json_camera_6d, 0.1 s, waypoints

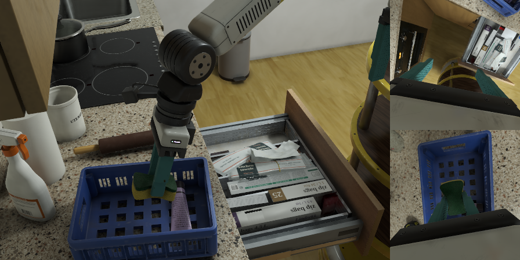R -76 102 789, -24 86 46, -23 -51 83, 36. L 318 -59 613, 5 78 62, -36 -57 74, 110. Camera 865, -5 -78 -62
{"right": {"position": [-0.076, 0.102, 0.789], "rotation": [-0.944, -0.096, -0.317, -0.227, -0.509, 0.831], "gripper": 0.036}, "left": {"position": [0.318, -0.059, 0.613], "rotation": [-0.933, 0.257, -0.252, -0.357, -0.567, 0.742], "gripper": 0.110}}

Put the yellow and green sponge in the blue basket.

{"right": {"position": [-0.090, 0.142, 0.811], "rotation": [-0.950, -0.069, -0.304, -0.225, -0.521, 0.823], "gripper": 0.034}, "left": {"position": [0.318, -0.059, 0.613], "rotation": [-0.933, 0.257, -0.252, -0.357, -0.567, 0.743], "gripper": 0.110}}
